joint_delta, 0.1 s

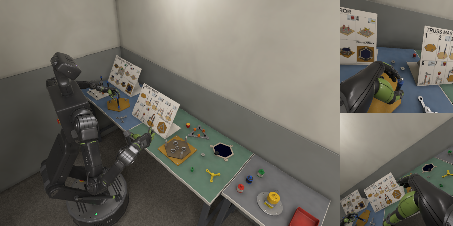R joints -14 39 73 122 -66 91 -132, 276 -380 377, 23 92 -31, 97 -25 0, 96, tips 15 -12 123, 21 106 124, 4 106 125, -13 107 122, -28 104 102. L joints -36 65 18 118 73 -27 47, 408 328 128, 24 -68 -70, -94 -33 0, 29, tips 15 -25 125, 24 -68 125, 7 -68 125, -10 -40 66, -21 -39 60. Torso joints 440. Base. Camera -64 -1099 1141, 46 63 -63, 82 -57 4

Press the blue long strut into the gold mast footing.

Rt500500500i500500500r500500500 L515496481502478501516501t500501499i500500500m500499499r500500500l500500500 B500500500
